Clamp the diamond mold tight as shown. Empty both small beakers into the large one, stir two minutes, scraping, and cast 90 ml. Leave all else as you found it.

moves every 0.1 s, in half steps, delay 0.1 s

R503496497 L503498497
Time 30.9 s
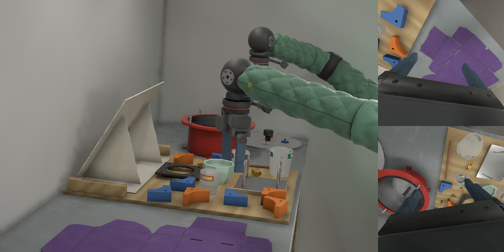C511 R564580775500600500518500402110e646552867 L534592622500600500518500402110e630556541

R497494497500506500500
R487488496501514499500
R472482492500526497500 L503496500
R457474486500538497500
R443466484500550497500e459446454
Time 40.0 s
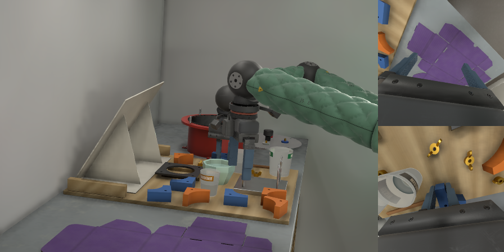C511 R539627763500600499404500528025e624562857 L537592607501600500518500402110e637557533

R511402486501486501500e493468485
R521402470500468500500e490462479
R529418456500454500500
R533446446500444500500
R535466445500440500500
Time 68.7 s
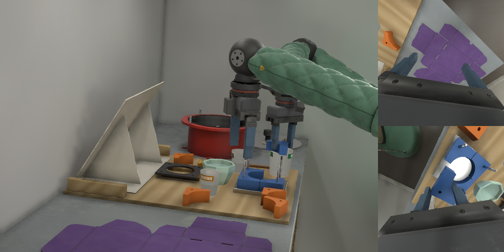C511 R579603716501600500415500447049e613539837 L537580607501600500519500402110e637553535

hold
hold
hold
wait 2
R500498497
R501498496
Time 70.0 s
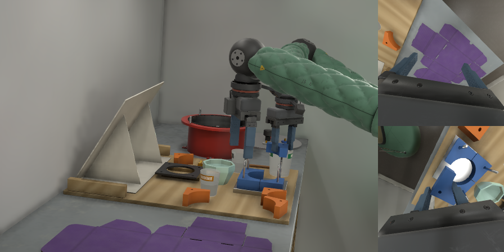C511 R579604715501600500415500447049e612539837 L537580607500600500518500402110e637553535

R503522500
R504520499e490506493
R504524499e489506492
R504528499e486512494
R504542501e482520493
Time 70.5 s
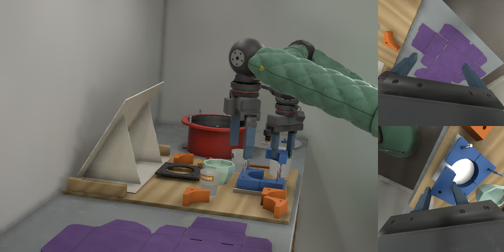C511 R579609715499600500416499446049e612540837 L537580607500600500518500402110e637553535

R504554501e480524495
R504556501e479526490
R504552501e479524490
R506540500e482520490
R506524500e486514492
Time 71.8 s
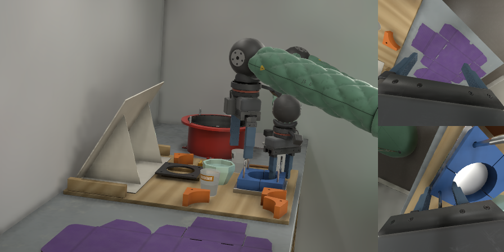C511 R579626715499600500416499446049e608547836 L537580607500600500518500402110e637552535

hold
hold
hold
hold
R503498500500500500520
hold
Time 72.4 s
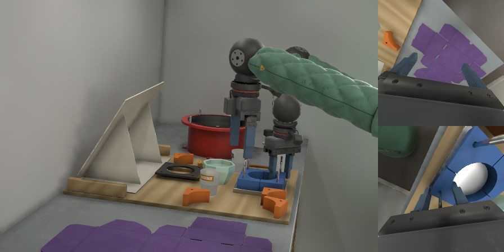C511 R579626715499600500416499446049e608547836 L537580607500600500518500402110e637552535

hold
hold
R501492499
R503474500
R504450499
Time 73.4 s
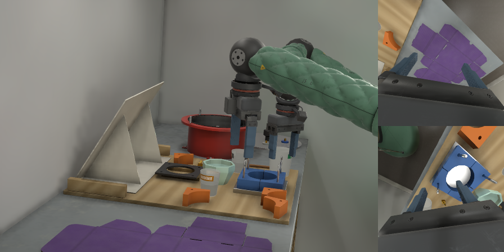C511 R579606709499600499418499442078e609539833 L537579607500600500519500402110e637552535

R489496388500476500500e432480389
R489514388500476500500e432492389
R488516390500476500500e434500385
R488518387500474500500e437506382
R488516387497474500500e444510386
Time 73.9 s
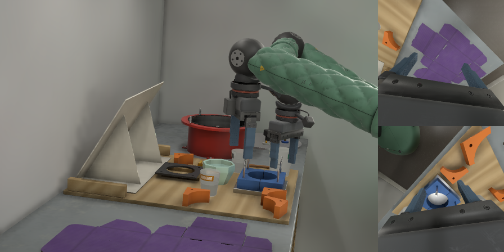C511 R575607681500600501432501426078e594532807 L537580607500600500518500402110e637553535

R488520390497476500500e449516389
R489522397499478501500e454522393
R491530410499480501500e459526401
R492536428499484501500
R495538456500490500500
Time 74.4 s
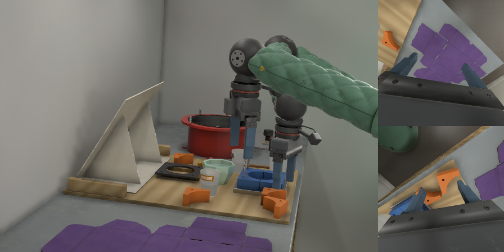C511 R572614654501600500449501414078e583534779 L537580607500600500518500402110e637552535

R498532482
R500518497497498500500
hold
hold
hold
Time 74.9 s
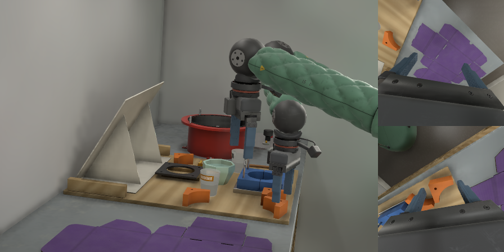C511 R571620650501600500452500412078e580538773 L537580607500600500518500402110e637552535

hold
R501498501
R501498504
hold
hold
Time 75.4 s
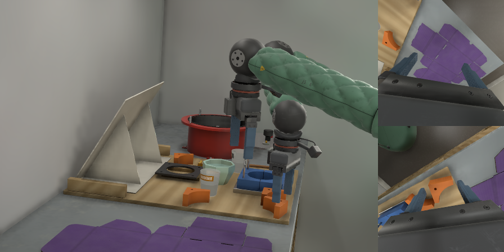C511 R571620650501600500452500412078e580538773 L537580607500600500519500402110e637552535

hold
hold
R501508501
R501520501501500501500
R500532503
R500534503e489522489
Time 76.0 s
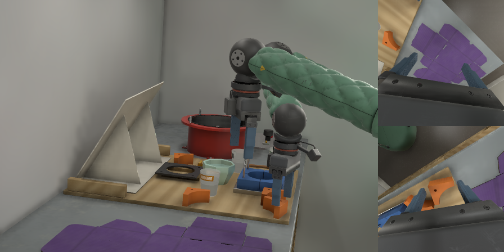C511 R571623650500600500452500412078e579539773 L537580607500600500518500402110e637552535

R500532503e490520490
R503524503499500501460
R503514503499500501460
R501502501500500500460
R500498503500500500490
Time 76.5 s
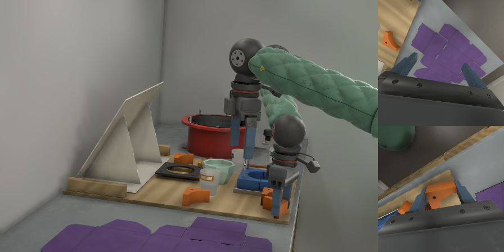C511 R571630650500600500452500412065e578541772 L537580607500600500518500402110e637552535

R500498503500500500490
R500498503500500500490
R501498501
hold
hold
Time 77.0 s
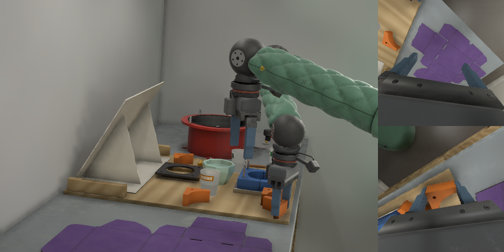C511 R571630650500600500452500412065e578542772 L537580607500600500518500402110e637552535

hold
R503480503
R501458504500502500500
R500430514500512500500
R502416527500522500500e520466522
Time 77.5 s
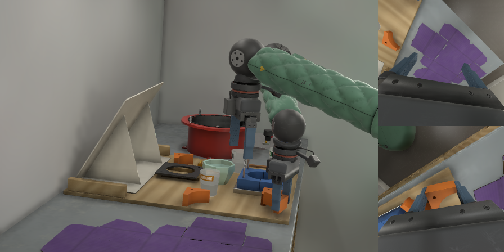C511 R570625650500600500451500413065e579540772 L537580607500600500518500402110e637552535

R502414544500536500500e527458538
R502426555500548500500
R499442564500556500500
R499458564500556500500
R499468564500556500500e529478548
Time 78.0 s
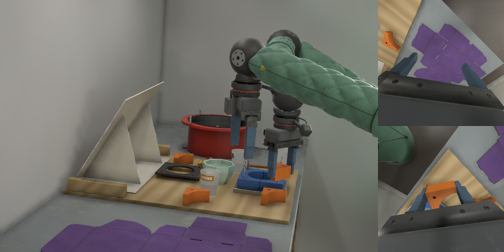C511 R570607662500600500422500438065e587529784 L537580607500600500518500402110e637552535

R499474564500556500500
R502472564501556501500
R503474565500556500500
R501474565500556500500e530486546
R499476564501556499500e532484542
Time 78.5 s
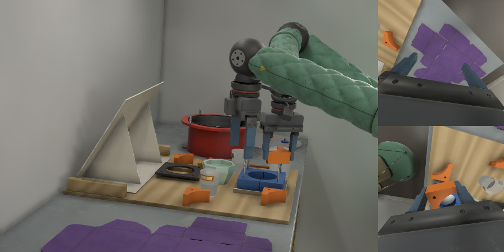C511 R570600678500600500401500483065e596523799 L537580607500600500518500402110e637552535

R501480557501550499500
R499490550500542500500
R500510534501530501500
R500526520501518501500
R501528507
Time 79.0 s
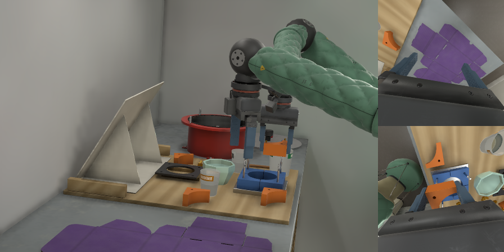C511 R570600690500600500402500520065e604520810 L537580607500600500519500402110e637553535

R501520504500502500500
hold
R503500500
hold
hold
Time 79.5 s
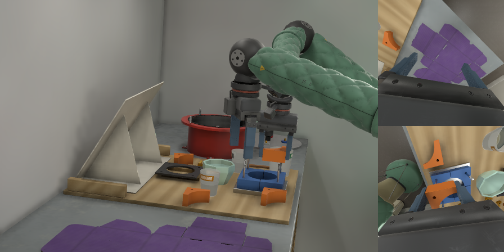C511 R570604691500600500402500522065e603522810 L537580607500600500518500402110e637552535

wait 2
R503502500499502499500
R503508497e490506490
R503514497e489506489
R503518497
R503528500
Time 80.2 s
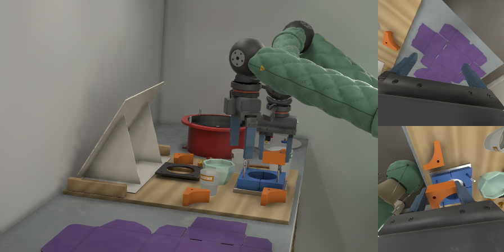C511 R570606690500600500403501523065e603522809 L537580607500600500518500402110e637553535

R503538500
R503544500
R504544499
R503536500e482518490
R504522499e486512492
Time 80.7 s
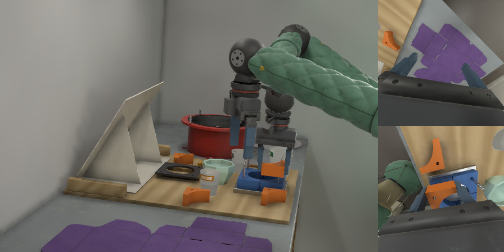C511 R570615690500600500403500523065e599526808 L537580607500600500518500402110e637553535

R504508499e490508493
hold
hold
hold
R503498500500500500500
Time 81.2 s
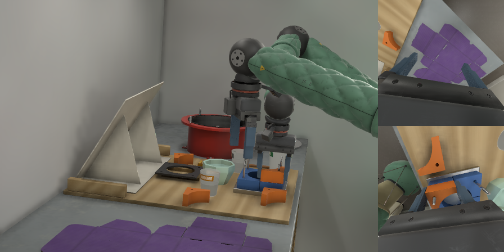C511 R570619690500600500403500523065e599526808 L537580607500600500518500402110e637553535

hold
hold
R503496500
hold
hold
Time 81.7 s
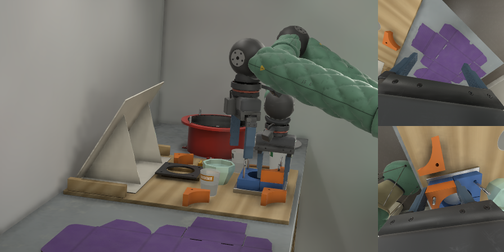C511 R570619690500600500403500522065e599526808 L537580607500600500518500402110e637553535

hold
hold
hold
R501498501500500500520
hold
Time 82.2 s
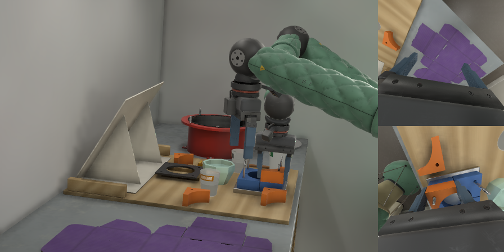C511 R570619690500600500403500522065e599526808 L537580607500600500518500402110e637553535

hold
hold
hold
hold
hold
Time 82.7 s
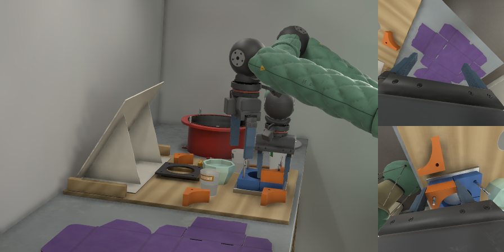C511 R570619690500600500403500522065e599527808 L537580607500600500518500402110e637553535

hold
R503488500
R504472499
R504454493499502501490
R504436484
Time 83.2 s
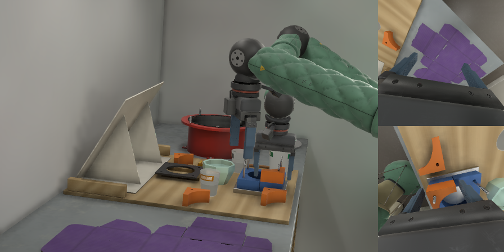C511 R570617690500600500403500522085e599526808 L537580607500600500518500402110e637553535

R504448467500500500500e494482466
R504482445e478486439
R505522443500498500500e465502435
R502546463e464520454
R503552489e471526475
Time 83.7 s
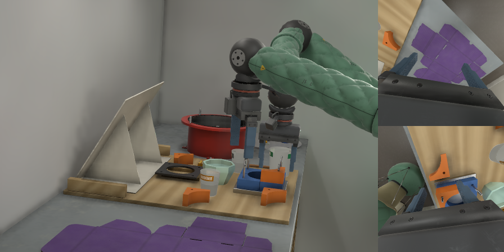C511 R571610680500600500403500523075e598521799 L537580607500600500518500402110e637553535

R503544500
R503524503
R503508503
hold
hold
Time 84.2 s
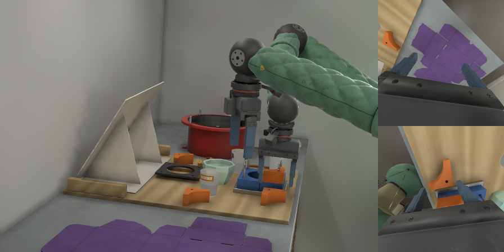C511 R571620679500600499403500522075e594524797 L537580607500600500518500402110e637553535

hold
R500510503
R499522504
R499534504
R500534503
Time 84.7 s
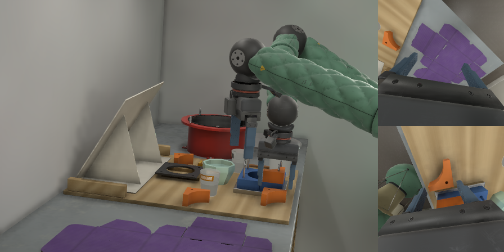C511 R570622679500600500403500522075e594526797 L537580607500600500518500402110e637553535

R503530500
R503524500500500500460
R501514501500500500460e490510487
R503506503500500500460
R503498503500500500460
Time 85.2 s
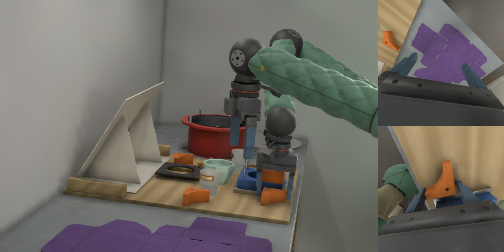C511 R570630679500600500403500522072e591529795 L537580607500600500518500402110e637553535

R501498501500500500490
R501498501500500500490
R501498501500500500490
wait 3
R501478501
R501454501
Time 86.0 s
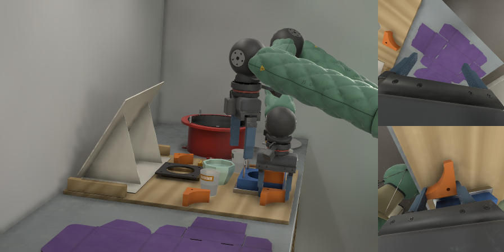C511 R570630679500600500403500522065e591528795 L537580607500600500518500402110e637553535

R499420504500492500500
R494402511500482500500e517482517
R485402519500466500500e516490524
R479422527500452500500e507508527
R475444531500442500500e499524530
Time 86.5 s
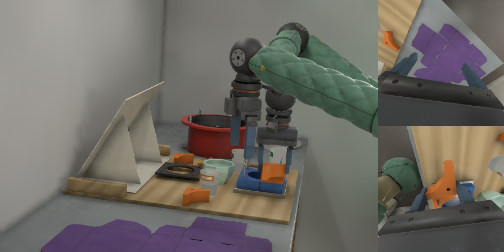C511 R568610681500600500400500505065e596524800 L537580607500600500518500402110e637552535

R473460530500442500500e495528526
R473472530500440500500e492532523
R473476530500440500500e490534521
R473480533500440500500e490534521
R476484530499440501500e490534518
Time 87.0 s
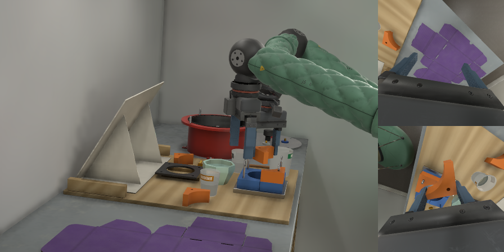C511 R561601689501600500412500453065e597529809 L537580607500600500518500402110e637553535

R475486531499440501500e490534516
R473486530501438501500e490532516
R473486530501440501500e492528511
R475488529500442500500e492530511
R478490526500446500500e490530510
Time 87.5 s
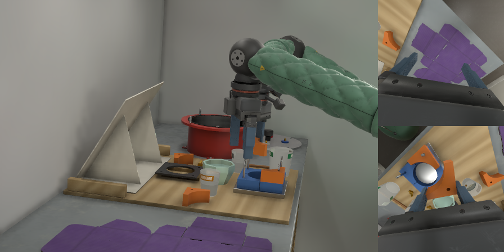C511 R554598697500600500448500415065e597536815 L537580607500600500518500402110e637553535

R482498524500454500500e490526507
R487514519500466500500
R493528510500478500500
R497528503
R500518500
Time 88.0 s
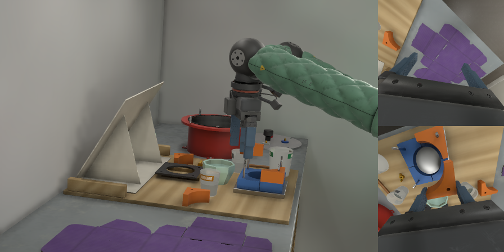C511 R549602701501600500478500403065e597542819 L537580607500600500518500402110e637553535

R503508500
hold
hold
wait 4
R503496497
hold
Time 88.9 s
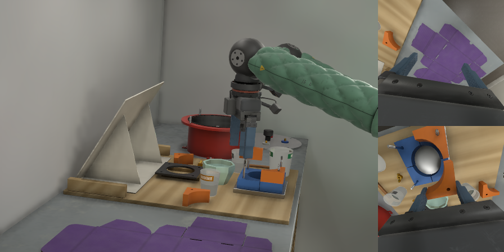C511 R549604701500600500477500403065e596543819 L537580607500600500518500402110e637553535

hold
hold
R501506501
R503514503500498500500
R501520501
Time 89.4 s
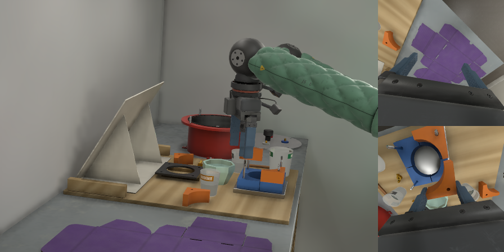C511 R549605701500600500477500403065e596543819 L537580607500600500518500402110e637553535

R500522500
R501530499e487514490
R501536499e487516490
R503540500e486518489
R503538500
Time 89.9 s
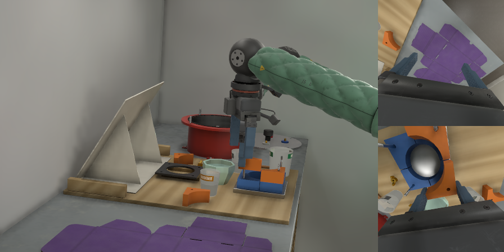C511 R549613701501600500478500402065e595546819 L537580607500600500518500402110e637553535

R503528500
R501518501
hold
R503500500
hold
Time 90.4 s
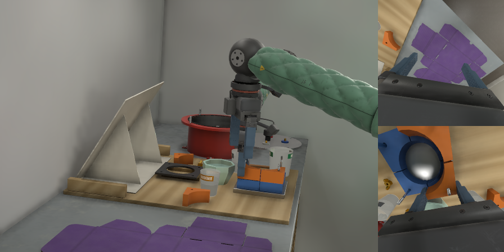C511 R549619701500600500478500402065e593549819 L537580607500600500518500402110e637553535

hold
R501498501500500500520
hold
hold
hold
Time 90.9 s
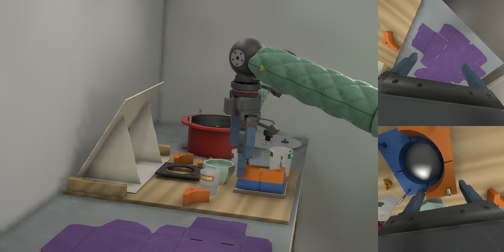C511 R549619701501600500478500402085e593549819 L537580607500600500518500402110e637553535

R501494499
R501478499
R503458500
R503430503
R497414509500500503460e510472496
R481430537501496501460e514484511
